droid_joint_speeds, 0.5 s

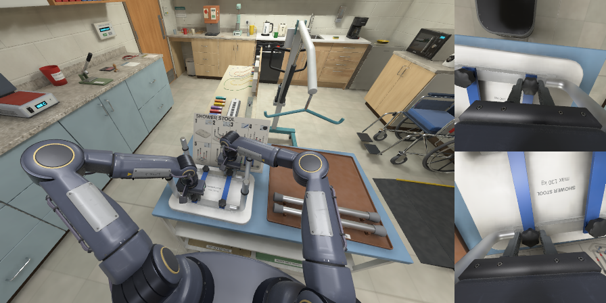R joints -8 77 50 63 112 -80 -113, 537 88 72, 1 0 -100, 10 99 0, 40. L joints 47 40 57 123 113 -60 -126, 372 224 72, 0 0 -100, -1 100 0, 31. Torso joints 512. Base. Camera 53 16 728, 69 12 -71, 18 -98 0

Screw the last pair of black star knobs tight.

[0.01, 0.00, 0.01, 0.00, -0.01, 0.00, -0.16, 1.00, 0.01, 0.01, 0.01, 0.00, -0.01, -0.01, -0.15, 0.58, 0.000, 0.000, 0.000, 0.000]
